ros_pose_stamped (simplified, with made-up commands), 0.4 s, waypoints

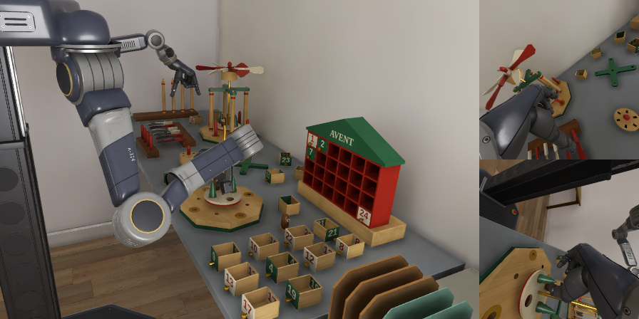R 371 -109 119, 37 52 -77, -81 59 1, 22, tips 15 21 124, 15 73 126, 7 43 74, -10 40 66, -21 39 59. L 485 450 254, 0 0 -100, -100 0 0, 68, tips 15 10 124, 17 -102 125, 6 -44 79, -10 -40 66, -21 -39 59. Base. Camera 23 -1005 568, 41 83 -37, 90 -43 4
right_pose: {position: {x: 0.3710, y: -0.1088, z: 0.1191}, orientation: {x: -0.425, y: 0.840, z: 0.158, w: 0.298}}
right_gripper: {position: 0.0223}
right_thumb: {thumb_x: 0.0148, thumb_y: 0.0208, thumb_z: 0.1242}
right_index: {index_x: 0.0150, index_y: 0.0730, index_z: 0.1256}
right_middle: {middle_x: 0.0065, middle_y: 0.0432, middle_z: 0.0738}
right_ring: {ring_x: -0.0097, ring_y: 0.0402, ring_z: 0.0657}
right_little: {little_x: -0.0215, little_y: 0.0388, little_z: 0.0592}
left_pose: {position: {x: 0.4848, y: 0.4498, z: 0.2539}, orientation: {x: -0.708, y: 0.706, z: 0.001, w: 0.000}}
left_gripper: {position: 0.0675}
left_thumb: {thumb_x: 0.0151, thumb_y: 0.0097, thumb_z: 0.1238}
left_index: {index_x: 0.0168, index_y: -0.1020, index_z: 0.1251}
left_middle: {middle_x: 0.0059, middle_y: -0.0436, middle_z: 0.0794}
left_ring: {ring_x: -0.0099, ring_y: -0.0400, ring_z: 0.0662}
left_little: {little_x: -0.0214, little_y: -0.0393, little_z: 0.0592}
base: {forward: 0.0000, left: 0.0000, turn_left: 0.000}

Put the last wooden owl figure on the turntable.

right_pose: {position: {x: 0.3726, y: -0.1123, z: 0.1216}, orientation: {x: -0.419, y: 0.846, z: 0.151, w: 0.294}}
right_gripper: {position: 0.0225}
right_thumb: {thumb_x: 0.0149, thumb_y: 0.0209, thumb_z: 0.1242}
right_index: {index_x: 0.0155, index_y: 0.0729, index_z: 0.1248}
right_middle: {middle_x: 0.0065, middle_y: 0.0433, middle_z: 0.0740}
right_ring: {ring_x: -0.0098, ring_y: 0.0402, ring_z: 0.0654}
right_little: {little_x: -0.0212, little_y: 0.0388, little_z: 0.0593}
left_pose: {position: {x: 0.4864, y: 0.4424, z: 0.2540}, orientation: {x: -0.708, y: 0.706, z: 0.001, w: 0.000}}
left_gripper: {position: 0.0624}
left_thumb: {thumb_x: 0.0154, thumb_y: 0.0042, thumb_z: 0.1240}
left_index: {index_x: 0.0155, index_y: -0.0943, index_z: 0.1251}
left_middle: {middle_x: 0.0061, middle_y: -0.0433, middle_z: 0.0742}
left_ring: {ring_x: -0.0100, ring_y: -0.0416, ring_z: 0.0649}
left_little: {little_x: -0.0211, little_y: -0.0394, little_z: 0.0592}
base: {forward: -0.0002, left: 0.0004, turn_left: 0.000}
